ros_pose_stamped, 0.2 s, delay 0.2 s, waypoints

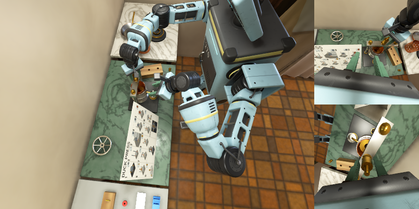R 523 26 1056, 0 -1 -100, 87 49 0, 41. L 422 202 1198, 60 -28 -75, -42 -91 0, 42. Base. Camera 427 522 1801, -3 -37 -93, -100 8 0
right_pose: {position: {x: 0.5230, y: 0.0257, z: 1.0555}, orientation: {x: 0.507, y: 0.862, z: -0.002, w: 0.002}}
right_gripper: {position: 0.0408}
left_pose: {position: {x: 0.4221, y: 0.2022, z: 1.1978}, orientation: {x: 0.912, y: -0.202, z: 0.348, w: 0.076}}
left_gripper: {position: 0.0419}
base: {forward: 0.0000, left: 0.0000, turn_left: 0.000}

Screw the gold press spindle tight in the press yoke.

right_pose: {position: {x: 0.5234, y: 0.0254, z: 1.0557}, orientation: {x: 0.071, y: 0.997, z: -0.003, w: -0.001}}
left_pose: {position: {x: 0.4223, y: 0.2013, z: 1.1968}, orientation: {x: 0.912, y: -0.202, z: 0.348, w: 0.076}}
base: {forward: 0.0000, left: 0.0001, turn_left: 0.000}
